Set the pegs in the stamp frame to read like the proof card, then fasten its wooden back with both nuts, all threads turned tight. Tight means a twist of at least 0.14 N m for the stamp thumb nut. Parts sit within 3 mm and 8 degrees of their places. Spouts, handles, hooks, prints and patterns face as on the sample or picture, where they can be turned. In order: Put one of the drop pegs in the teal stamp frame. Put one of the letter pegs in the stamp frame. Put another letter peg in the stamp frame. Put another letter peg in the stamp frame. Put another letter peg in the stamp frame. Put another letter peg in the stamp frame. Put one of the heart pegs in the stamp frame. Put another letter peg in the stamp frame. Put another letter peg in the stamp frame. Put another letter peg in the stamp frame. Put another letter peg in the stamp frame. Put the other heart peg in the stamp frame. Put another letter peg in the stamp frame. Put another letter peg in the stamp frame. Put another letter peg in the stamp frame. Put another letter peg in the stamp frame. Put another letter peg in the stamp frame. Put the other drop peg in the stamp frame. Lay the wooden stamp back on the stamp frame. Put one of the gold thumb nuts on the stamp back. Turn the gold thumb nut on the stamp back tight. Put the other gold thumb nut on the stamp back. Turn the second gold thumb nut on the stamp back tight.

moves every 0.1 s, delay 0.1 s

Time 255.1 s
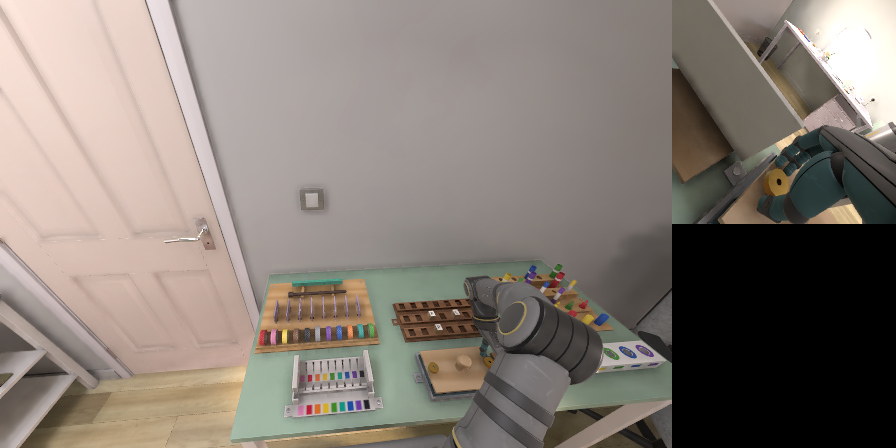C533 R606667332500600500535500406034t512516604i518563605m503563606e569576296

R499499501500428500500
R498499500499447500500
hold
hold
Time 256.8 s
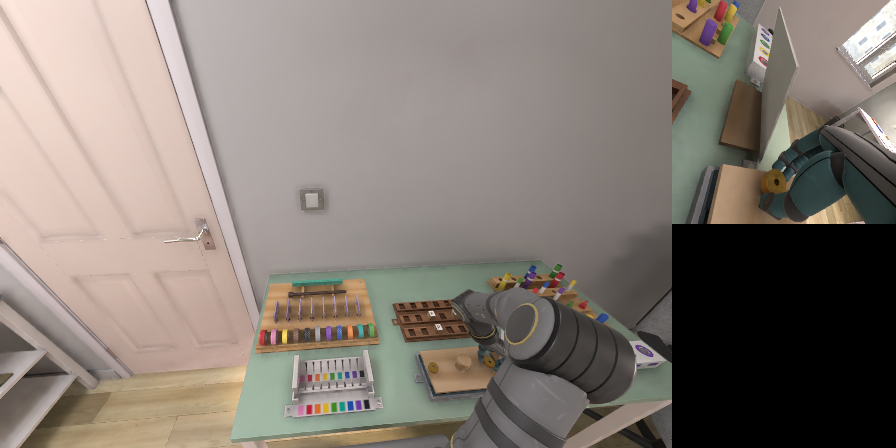C533 R606667332500600500579500439023t512518605i518555605m504553606e564568290

R499501501500571500500t501512498i499491499m500499499
R499501501500574500500t502517496i499488497m500497498
R499500500500575500500m500495498
R499500501500563501500t504515496
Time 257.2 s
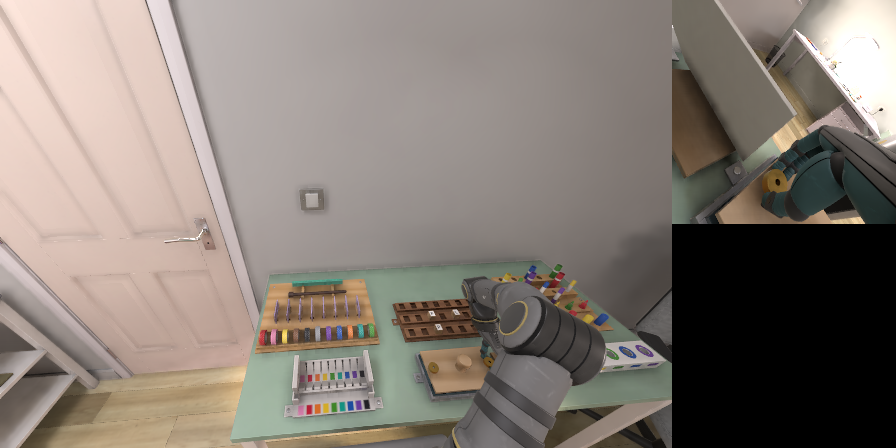C533 R605667332500600500523500403020t511521604i517553606m504554605e569576296

R500500501499542501500
hold
R500500501500507500500i500488496
hold
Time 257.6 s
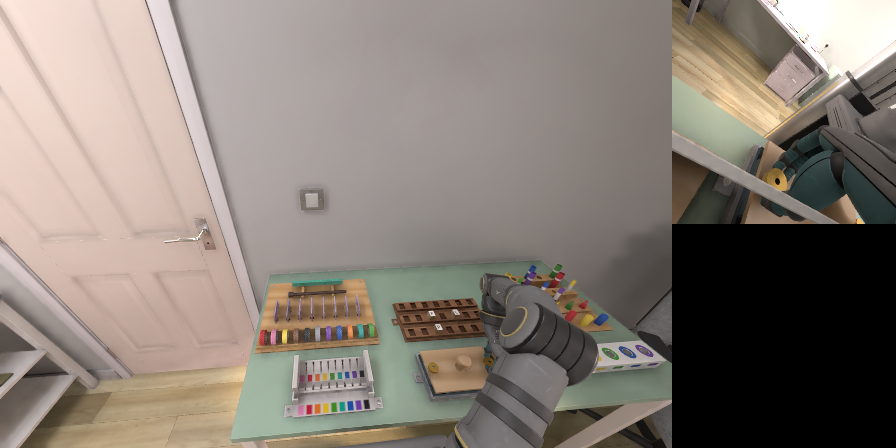C533 R605667332500600499477499403020t512521604i517554606m504553605e574583298

hold
Rt502511497i499491497m500496498
Rt500504499i499497499m500499499
R501500501500498500500t500499500i500501500m500501500
R501500501500495500500t500499500i500501500m500501500
R500500500500486500500t500498500i500502500m500502500
